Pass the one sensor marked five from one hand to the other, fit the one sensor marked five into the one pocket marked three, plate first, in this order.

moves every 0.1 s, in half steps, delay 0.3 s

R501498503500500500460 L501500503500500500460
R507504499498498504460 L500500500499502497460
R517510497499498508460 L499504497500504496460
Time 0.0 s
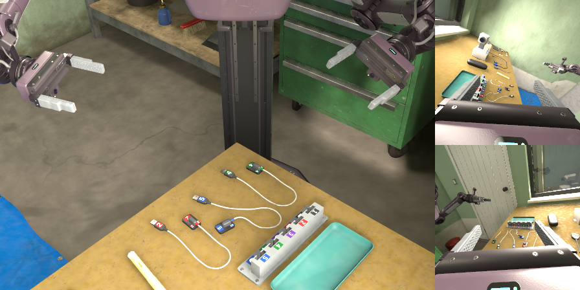C540 R429636467594509467466514407110e378611570 L559642466421511439440461570110e599656578

R524516491497496512460 L500508496500504491500
R527522488495496515460 L498510495499506488467
R525522487494496517465 L496510494499506488500
R527526488496494518500e505530465 L496510494499506488500
R536534483496490523500e510538449 L495514491498512484500
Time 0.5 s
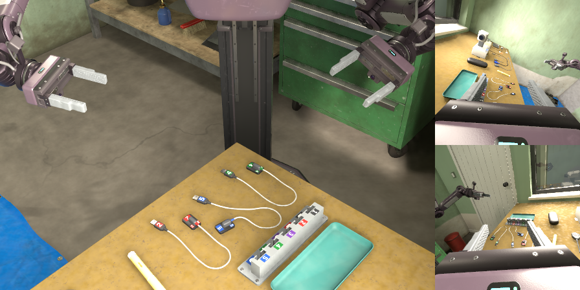C540 R432639465594515469468510406072e378608568 L559643465420515441440465572077e601655576

R550546476494488528500e514540436 L491520485499516478500
R556550473492486533500 L491524481498516475500
R556550473493484534500 L492524483498518475500
R554548474494482532500 L493524486498520475500
R554548474494482532500 L491522485498520475500
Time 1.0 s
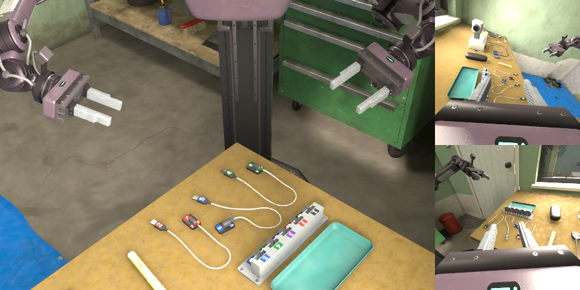C540 R443650459591533476475499403044e379615556 L556648461418528450444476579066e610652568

R554548474494482532500 L491522485497520477500
R554548474493480530500e533496421 L491522485497520477500
R552548473495480531500e536480420 L491522487499520478500
R549548474495480531500e541474420 L491522485498522479500
R551548475496478529500e549466415 L493522486498524479500
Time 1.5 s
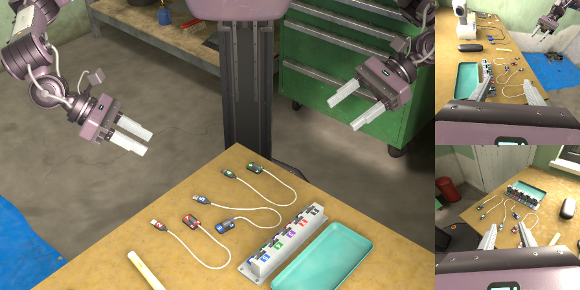C540 R458664451580559489495488401044e386621535 L554655456418546465456489589066e622642553

R549548474498478530500e560464415 L493520486498524479500
R547546473498478528500e571462416 L491520485497524481500e511450432
R549548474498476528500e585460418 L493522486497524481500e502458433
R549548474499476526500e601460423 L495522487499524482500e487478433
R549548474499476526500e617464430 L492520488499524482500e475494429
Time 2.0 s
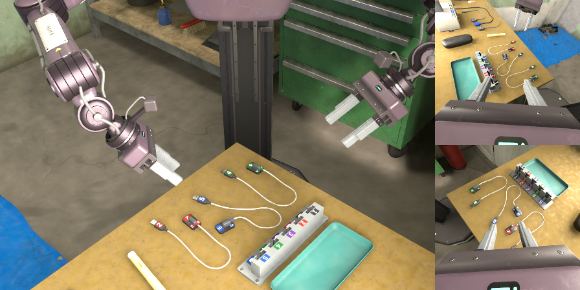C540 R472678443561579502520487403044e399613512 L551661451423562482476498597066e629630535

R546546475499476526500e633470439 L490518489500524485500e470498430
R543542478502476525500e647480452 L492516490500524485500e467496437
R532530482501480518500e630490471 L493512492499518488500e475494449
R523518488500488511500e595498488 L495506498499512493500e484496467
R511508496499494506500 L495500502500506496500
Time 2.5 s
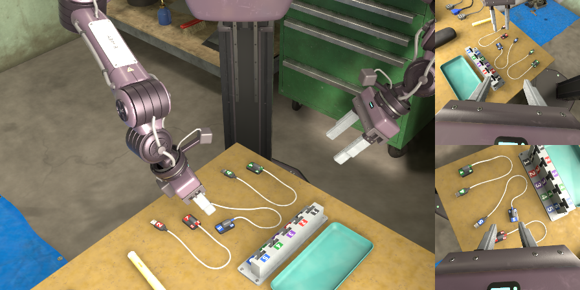C540 R486692435538591515545496411044e428603492 L550667447432573499499500600066e626623517

hold
hold
L499500502
hold
hold
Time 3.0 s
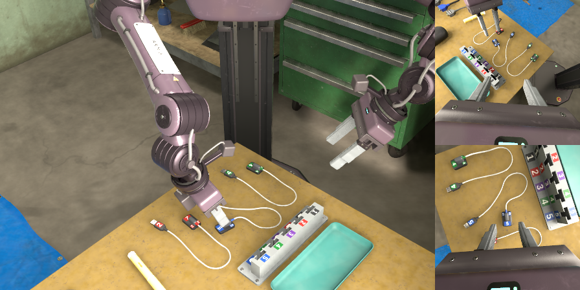C540 R490696432529594518552500415044e448601488 L549669446436577504507500600066e622622510

R497498507
R496496509 L498496504
hold
R499498506 L498498504
hold
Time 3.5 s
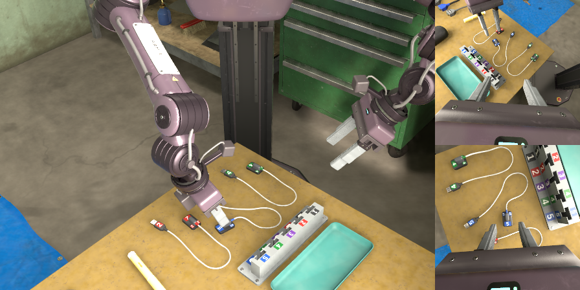C540 R490696432529594518552500415044e447601488 L549669445436577504507500600066e622622510

hold
R499504506
R501510507
R504520506e515508500
R506526507e518512499
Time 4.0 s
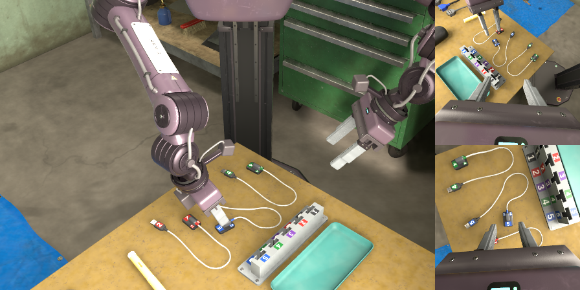C540 R490696432529594518552500415044e447601488 L549669446436577504507500600066e622622510

R505528509
R507528510
R506524507
R504516506
R501510507
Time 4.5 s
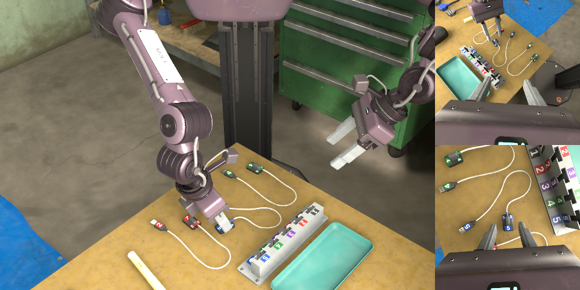C540 R492703433529594518552500415044e449603488 L549669446436577504507500600066e622622510

R499506506
hold
hold
R500498504500500500460
R498498504500500500460
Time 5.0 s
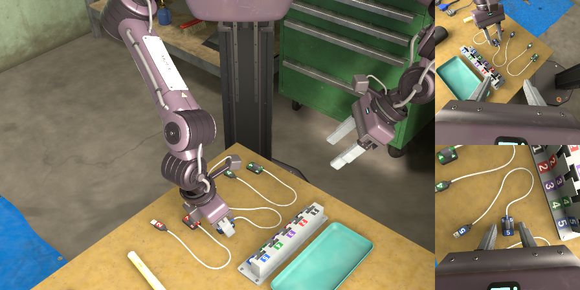C540 R493707434529594518552500415044e451607489 L549669446436577504507500600066e622622510

R498498505500500500460
hold
R498496504500500500469
hold
hold
hold
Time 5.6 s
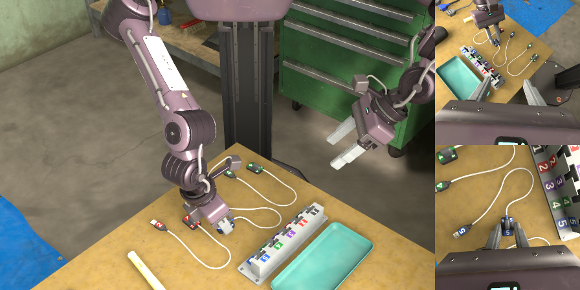C540 R493707434529594518552500415025e451607489 L549669446436577504507500600066e622622510

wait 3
R498490505 L491498505e497496492
R498480505 L482498505e497494492
R498468505 L469498506e494494489
R499460508499504497500 L458498505e490494482
R502456514501512494500 L453498507e490494482
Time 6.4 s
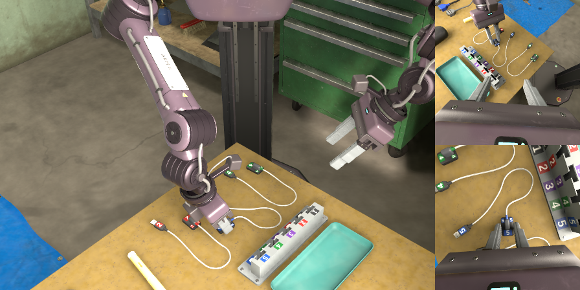C540 R493706434529594518552500415025e451606489 L549669446436577504507500600066e622621510

R505460522500518491500 L450498508e488496479
R509462528499526487500 L450498508e486496478
R513462530501530483500 L450498508e485492476
R513462530504532482500 L451498506e484494477
R515464531504532482500 L451498506
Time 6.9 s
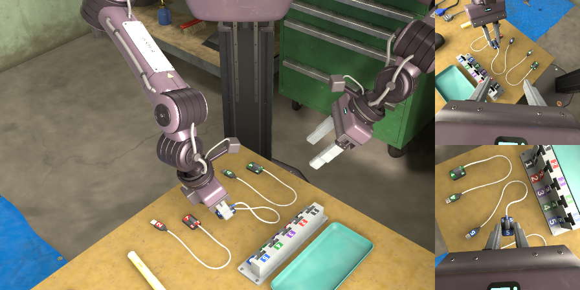C540 R494696436534593515545498411025e439600489 L538669447436577504507500600066e621619507

R515464531505530480500 L451498506
R515462531505530480500 L451498506
R513464530506528481500 L453498507
R511468529506526481500 L457498507
R508474521505520485500 L467498505
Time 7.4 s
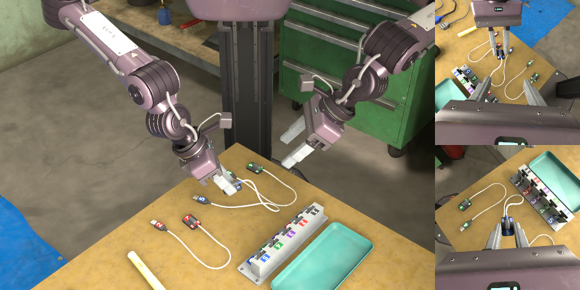C540 R498686444552585504516495401025e416603497 L524669448436577504507500600066e617619502

R504482515502512490500 L479498504
L490498502
R501496503501502498500
hold
hold
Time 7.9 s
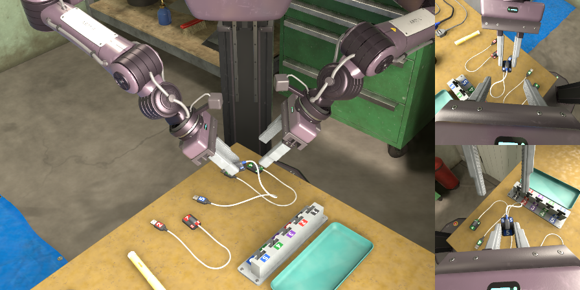C540 R501678450564577496494499400025e405607505 L514669449436577504507500600066e612621498

hold
hold
R499500502
R500500500
hold
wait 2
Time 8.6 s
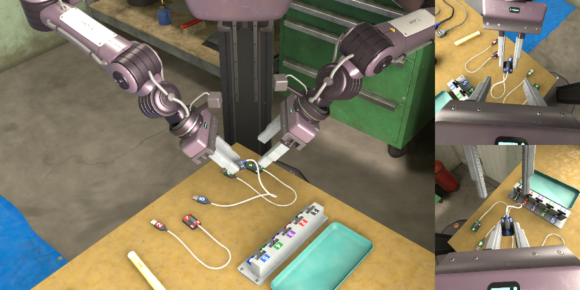C540 R501678450564576495493500400025e404607506 L514669449436577504507500600066e612622497

L494504504
L489510504
L483520503
L477526503
L475526502
L479522504
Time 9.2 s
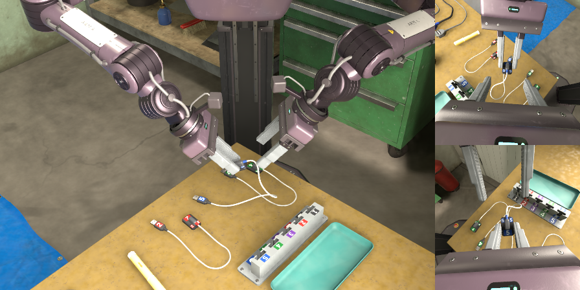C540 R501678450564576495493500400025e405607506 L513670449436577504507500600066e611622497

L482518505
L488514503
L492508503499500502500
L495504502
hold
